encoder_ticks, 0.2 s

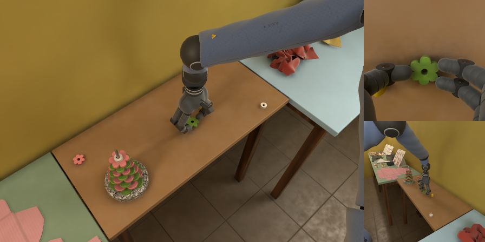R joints 15 116 -41 109 -60 16 54, 424 -809 15, 0 0 -100, 68 73 0, 35, tips 0 -29 160, 15 29 161, -15 29 160. Torso joints 546. Base. Camera 378 -192 893, 8 -57 -82, -99 -13 0
2220,3363,1583,3285,1370,2229,2659,35,0,-29,160,15,29,161,-15,29,160,546,0,0,2048

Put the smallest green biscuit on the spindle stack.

2205,3381,1639,3301,1343,2252,2666,20,0,-21,155,15,22,158,-15,22,158,546,0,0,2048
